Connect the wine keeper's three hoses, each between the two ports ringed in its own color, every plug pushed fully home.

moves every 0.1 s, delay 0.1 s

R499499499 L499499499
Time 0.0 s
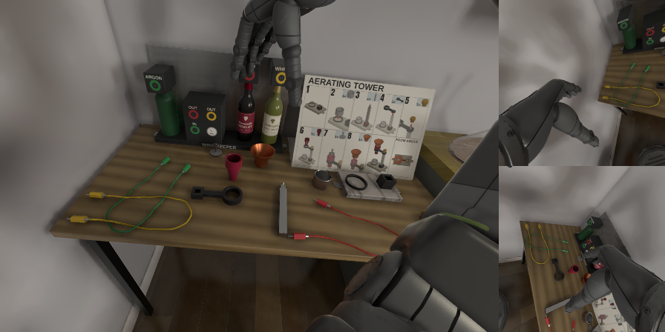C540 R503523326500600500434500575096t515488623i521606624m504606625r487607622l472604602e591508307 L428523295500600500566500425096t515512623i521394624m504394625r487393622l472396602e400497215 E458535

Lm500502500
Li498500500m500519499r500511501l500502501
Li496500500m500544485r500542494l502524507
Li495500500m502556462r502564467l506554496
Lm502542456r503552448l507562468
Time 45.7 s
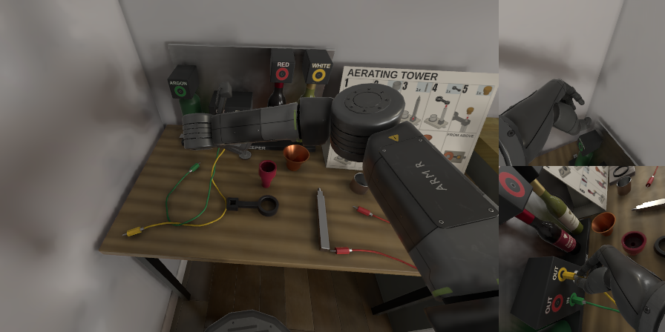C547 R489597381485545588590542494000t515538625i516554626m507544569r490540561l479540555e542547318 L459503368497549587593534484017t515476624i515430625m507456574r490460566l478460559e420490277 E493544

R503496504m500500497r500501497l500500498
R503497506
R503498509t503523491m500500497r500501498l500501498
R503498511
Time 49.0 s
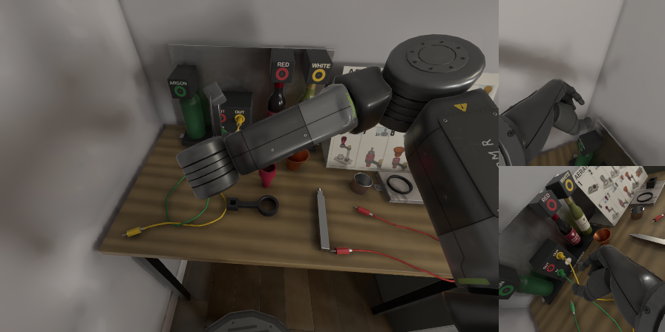C547 R482578344451549572587525543018t515524624i515569625m507544574r490540566l478539559e553528316 L459503368497549587593534484017t515476624i515430625m507456574r490460566l478460559e420490277 E493544

R485486467501481493500
R482488467501481493500
R480491467501480493500
R478496469501480493500
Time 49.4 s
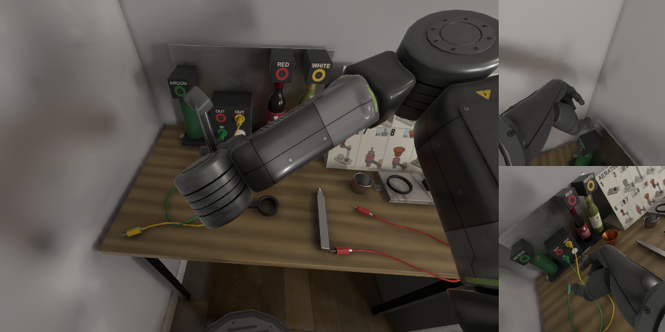C547 R475573331438553558575516564018t515524624i515569625m507544574r490540566l478539559e552522314 L459503368497549587593534484017t515476624i515430625m507456574r490460566l478460559e420490277 E493544

R476499471501480493500
R473504474501480493500
R471509477501480493500
R470514482501481493500
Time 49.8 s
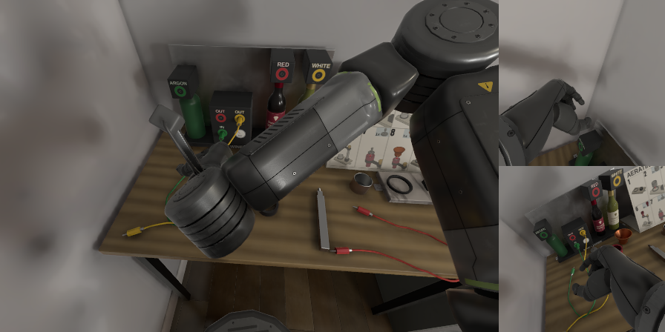C547 R465574320430559541557509582018t515524624i515569625m507544574r490540566l478539559e547521313 L459503368497549587593534484017t515476624i515430625m507456574r490460566l478460559e420490277 E493544

R470518486501481493500
R470522491501480493500e486506500
R471524494501480493500
R472526497501480493500
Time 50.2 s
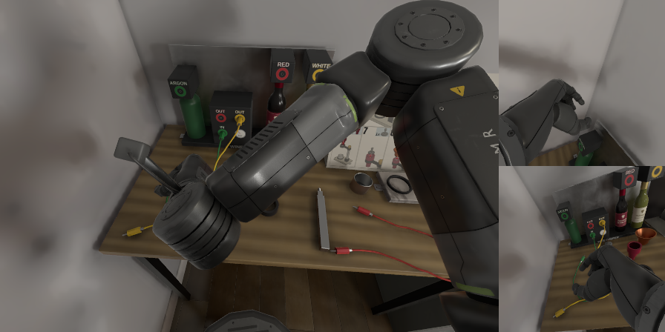C547 R453582315428565524534503594018t515524624i515569625m507544574r490540566l478539559e541523313 L459503368497549587593534484017t515476624i515430625m507456574r490460566l478460559e421491277 E493544

R473527499501481494500
R473528500501480494500
R474528500501480493500
R475529501501480493500
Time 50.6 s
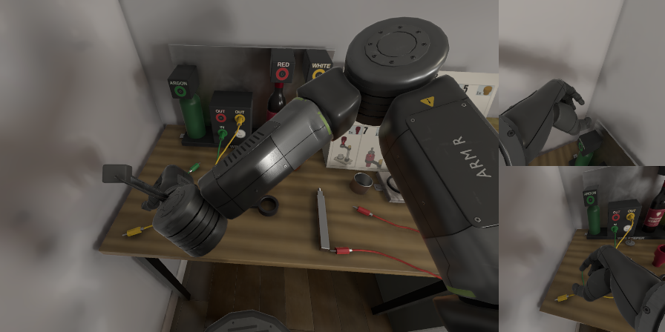C547 R442593314430571506509500600018t515524624i515569625m507544574r490540566l478539559e538528315 L459503368497549587593534484017t515476624i515430625m507456574r490460566l478460559e421490277 E493544

R475530501502480493500e493526505
R476530501501481494500e497537507
R478531500501481493500e499542507
R483529501501483494500e498536504
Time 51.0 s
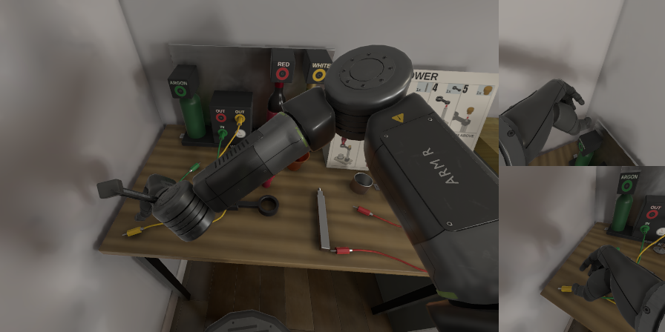C547 R433605314438578490483499598018t515524624i515569625m507544574r490540566l478539559e535539317 L459503368497549587593534484017t515476624i515430625m507456574r490460566l478460559e421490277 E493544

R488526500501486495500e500530503
R493518500501490497500e502521502
R497511499501493498500e502515501
R500505500
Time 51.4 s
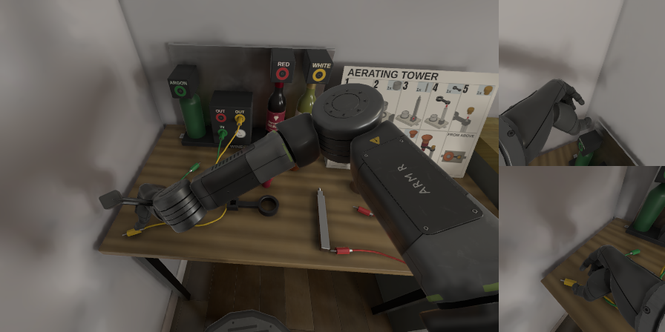C547 R429615314446582480465500594018t515524624i515569625m507544574r490540566l478539559e535548317 L459503368497549587593534484017t515476624i515430625m507456574r490460566l478460559e421490277 E493544

R501501500500499500500
hold
hold
R499501498
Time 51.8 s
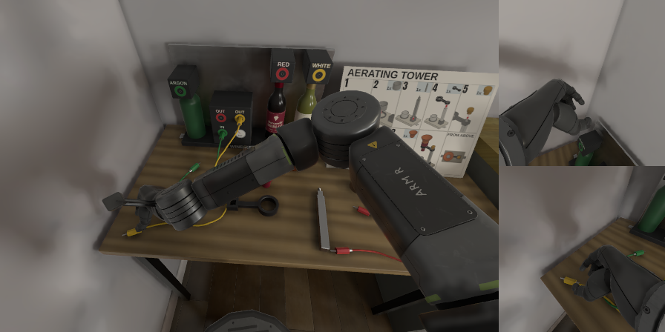C547 R429616314447582479463500593018t515524624i515569625m507544574r490540566l478539559e535549317 L459503368497549587593534484017t515476624i515430625m507456574r490460566l478460559e421490277 E493544

R496505497e497512499
R492511495e495524498
R489516495500499500500e495533497
R490519495e496536496
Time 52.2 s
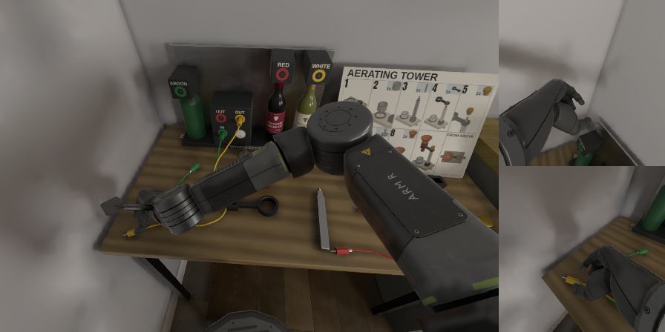C547 R426620313447582479463500593018t515524624i515569625m507544574r490540566l478539559e534557317 L459503368497549587593534484017t515476624i515430625m507456574r490460566l478460559e421491277 E493544

R493519497t500502500i500498500e499534495
R497515498t500505500i500496500e501528495
R499510499e502520496
R501505499t500504500i500496500e503515498
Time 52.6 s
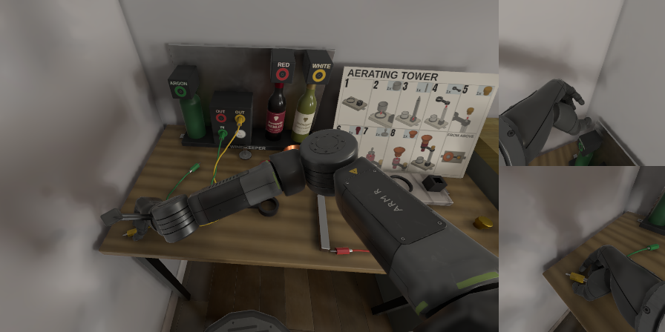C547 R424626312447582479463500593013t515528624i515566625m507544574r490540566l478539559e534568315 L459503368497549587593534484017t515476624i515430625m507456574r490460566l478460559e421490277 E493544

Rt500504500i500496500e503512498
Rt499504500i500496500e504511498
Rt499504500i500496500
R500501499t499505500i501496500e503511498
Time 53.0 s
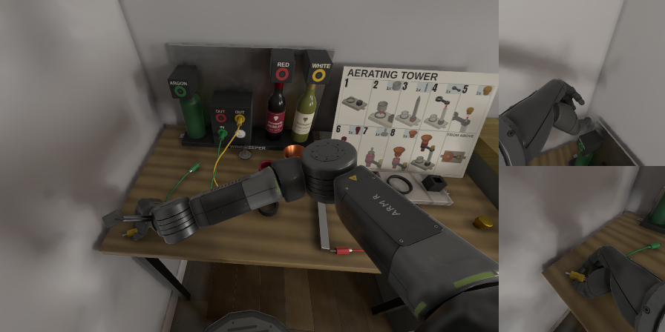C547 R424627312447582479463500593007t516531625i515562625m507544574r490540566l478539559e535572314 L459503368497549587593534484017t515476624i515430625m507456574r490460566l478460559e421490277 E493544

Rt499505500i501495500e503511497
Rt499501500i500499500
Rt499507498i501493498m499500499r500500499
Rt500513495i502487495m500500497r500500497l501501498
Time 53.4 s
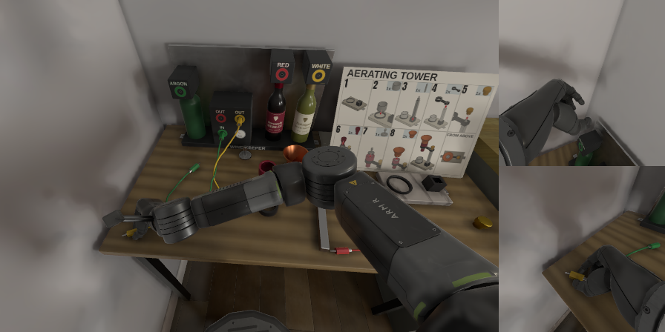C547 R424627312447582479463500593005t517532625i516561626m507544574r490540566l478539559e535574314 L459503368497549587593534484017t515476624i515430625m507456574r490460566l478460559e420491278 E493544

Rt500518493i503483493
Rm500500497r500500497l501501497
R501498500t500518494m500500497r500500497
R501493500i502484494m500500497l501500498
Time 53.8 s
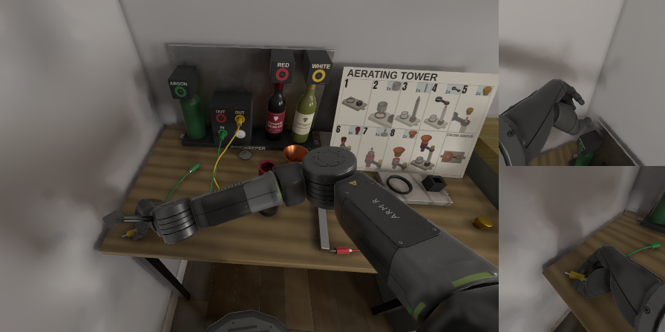C547 R424627312447582479463500593003t517533624i516559625m506544570r490540562l479540556e535574314 L459503368497549587593534484017t515476624i515430625m507456574r490460566l478460559e421491278 E493544

R502485500m500500497r500500497l500500498
R503477499t500513496i501489496m500500497l500500498
R507468499500501500500t500508498i501493498m500500497r500501497l500500498
R511459500500503500500m500500497r500501497l500501498
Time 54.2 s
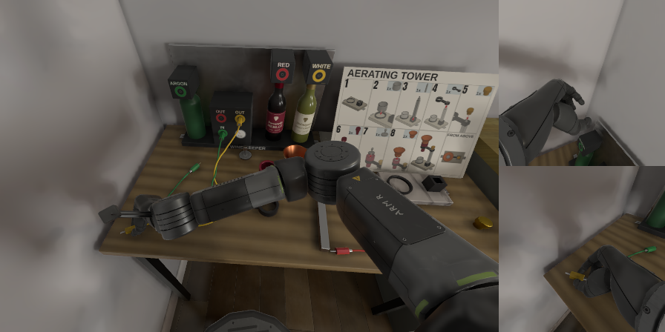C547 R425620312447582479463500593004t516533624i516560625m507544567r490540559l479540554e537570315 L459503368497549587593534484017t515476624i515430625m507456574r490460566l478460559e421491277 E493544

R517451500500506500500m500500497l500501498
R523447499500509500500r500501498
R530447499500512500500i501491497m500501498l500501499
R535450498500514500500t501511497i502489497r500501499l500501499
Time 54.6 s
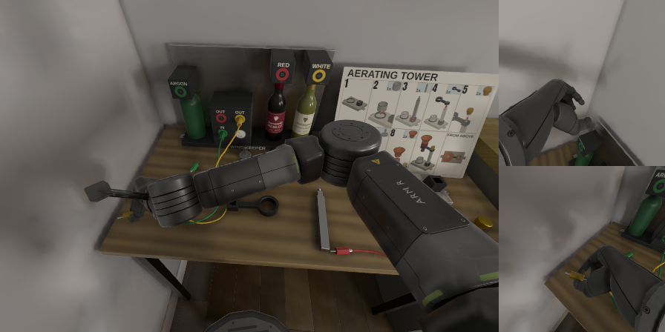C547 R433601313445582485474500596004t516533624i516560625m507544564r490541557l478541552e542559318 L459503368497549587593534484017t515476624i515430625m507456574r490460566l478460559e421490277 E493544

R540454499500515500500t501513496i502488496r500502499
R545458498500516500500t501515495i502486495
R549463499500516500500t501516495i502484494
R552468498500516500500t502518494i503483493
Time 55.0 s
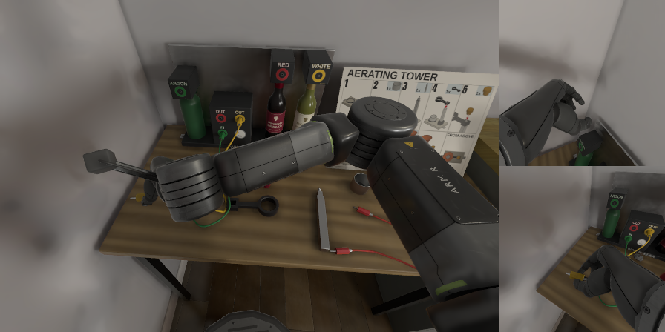C547 R449585313442582497494500600004t516534624i516559625m507545563r490543556l478542551e551550319 L459503368497549587593534484017t515476624i515430625m507456574r490460566l478460559e420491277 E493544

R554471499500516499500r499500500
R555473498500516499500
R555474499500516499500i503483494
R556473499500517500500
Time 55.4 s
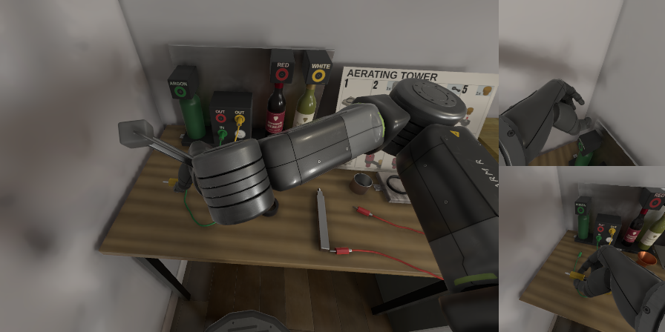C547 R469574313443582509515499599004t516534624i516559625m507545563r490543556l478542551e563543318 L459503368497549587593534484017t515476624i515430625m507456574r490460566l478460559e420491277 E493544

R555472499500517500500e536466488
R553470499500516500500e540449479
R551467499500516499500e543441472
R550464499499516499500e543445465
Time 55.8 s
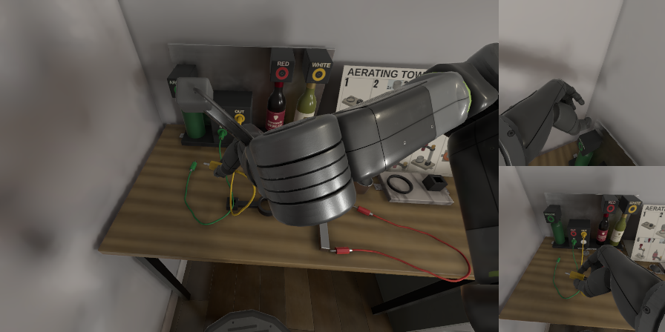C547 R490563313446581521536499593004t516534624i516560625m507545563r490543556l478542551e577526310 L459503368497549587593534484017t515476624i515430625m507456574r490460566l478460559e420490277 E493544

R549464498499517499500e540457464
R547462499499517500500e539464461
R545460500500516500500e536469459
R543457500500516500500e534470455
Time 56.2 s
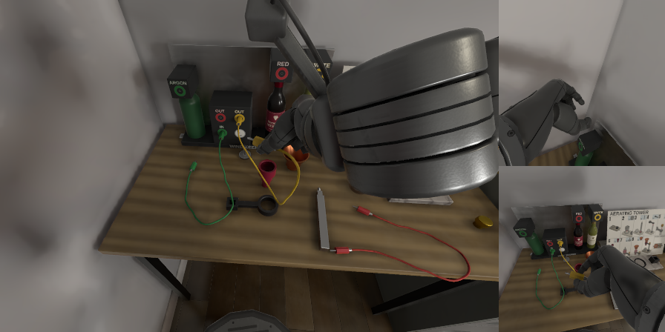C547 R508549313452582532555500584004t516534624i516560625m507545563r490543556l478542551e593511296 L459503368497549587593534484017t515476624i515430625m507456574r490460566l478460559e420490277 E493544

R542456500500516499500e529474455
R541456501500517500500t502512497i502488496m500500499e524480458
R539455504500516500500t501507498i501492498e519488468
R538455509500516500500e514494478
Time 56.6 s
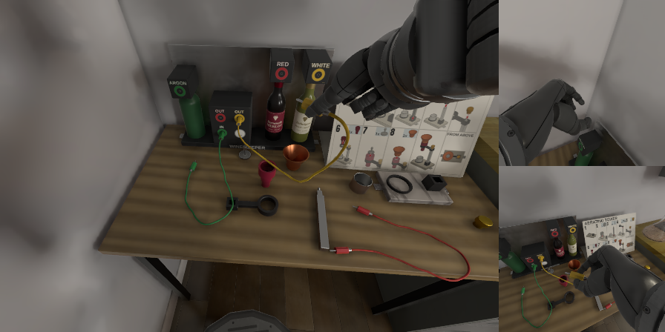C547 R525532315459581541571500570004t516533625i516560625m507545562r490543556l478542551e603504280 L459503368497549587593534484017t515476624i515430625m507456574r490460566l478460559e420490278 E493544

R536457516500516499500t501509497i501491497e509494481
R535460524500517499500t501511497i502489496m500500501e505492483
R530465533500516499500t501512496i502487495e499492491
R526471542500516500500t501514496i502486495e493493502
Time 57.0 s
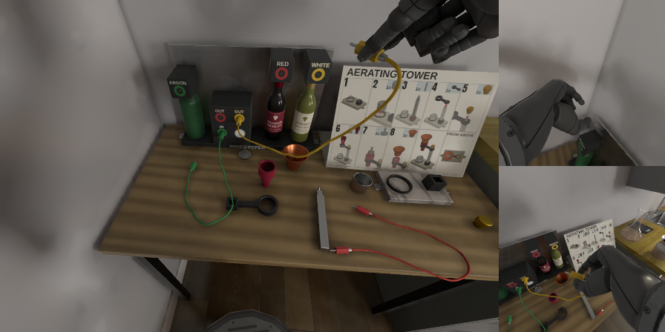C547 R539517323469582548584500553004t517533624i516559625m507545563r490543556l478542551e605501274 L459503368497549587593534484017t515476624i515430625m507456574r490460566l478460559e420490277 E493544

R519480550500516500500t501516494i502485494e486493511
R512490555501517500500t502518494i503483494e479488512
R505502557501517499500e474489516
R501514555501517499500e472489517
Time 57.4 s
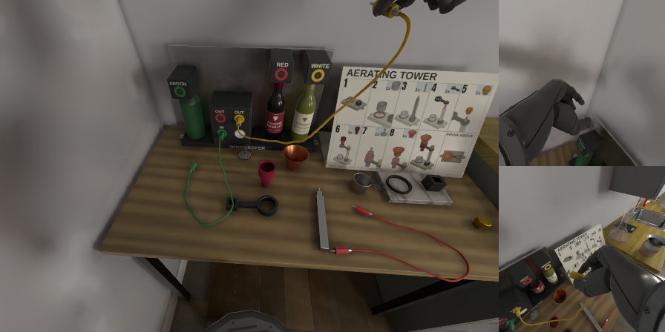C547 R546512343480582553594501534004t517534624i516560625m507545563r490543556l478542551e598498278 L459503368497549587593534484017t515476624i515430625m507456574r490460566l478460559e420491277 E493544

R498527551501516500500t501517494e471493521
R496537545501516500500e472499524
R495545538501516500500e471502525
R493551532501516500500e469504525
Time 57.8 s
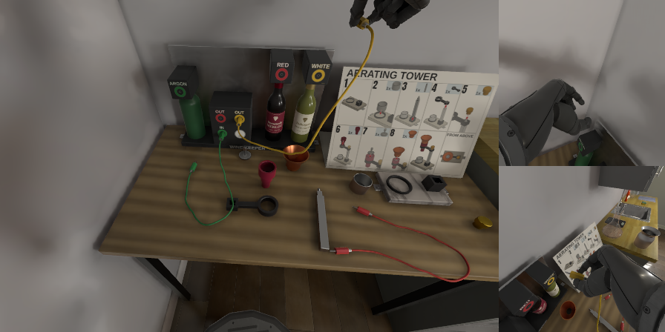C547 R546525362492582556599500513004t517534624i516560625m507545563r490543556l478542551e587497287 L459503368497549587593534484017t515476624i515430625m507456574r490460566l478460559e420491277 E493544

R493552527501514500500t501515495i503484494m500500499e471508525
R492554523501512500500t501517494i503482493
R493551520500509500500t501514495i502485494
R493546516500506500500t500509498i501490497
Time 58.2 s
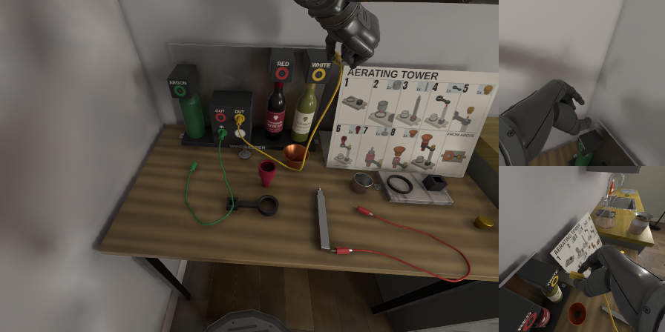C547 R544546372502582557600500496004t517534624i516560625m507545562r490543556l478542551e578501297 L459503368497549587593534484017t515476624i515430625m507456574r490460566l478460559e420490277 E493544

R495535511500503500500t500507498i501492497
R496523506m500500501
R498512503
R499504500i501492498
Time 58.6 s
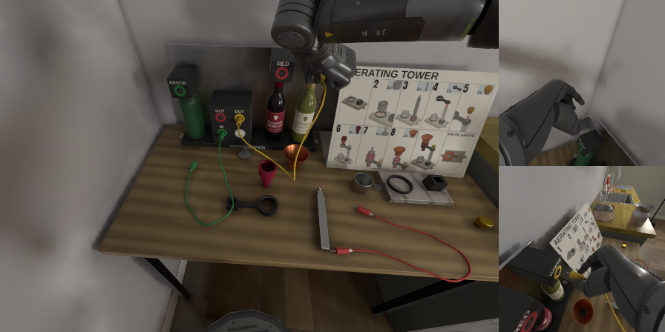C547 R543556375503582557600500494005t517533624i516560625m507545563r490543556l478542551e575506301 L459503368497549587593534484017t515476624i515430625m507456574r490460566l478460559e420490277 E493544

hold
hold
hold
hold
hold
